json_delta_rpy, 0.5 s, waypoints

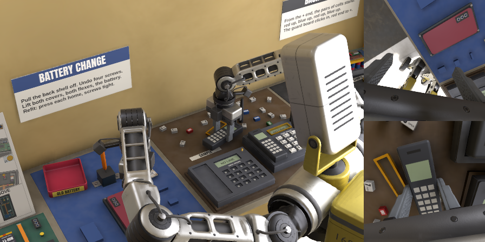R 492 -194 28, 0 0 -100, -99 12 0, 45. L 410 280 186, 0 0 -100, 45 -89 0, 110. Base. Camera -405 1052 1235, 52 -61 -60, -77 -64 -1

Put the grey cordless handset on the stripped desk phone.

{"right": {"position": {"x": -45.4, "y": 82.5, "z": 53.5}, "rotation": {"roll": 0.0, "pitch": -0.2, "yaw": 30.6}, "grip": 0.32}, "left": {"position": {"x": -0.2, "y": 0.1, "z": 0.3}}, "base": {"forward": -0.1, "left": 0.0, "turn_left": 0.0}}
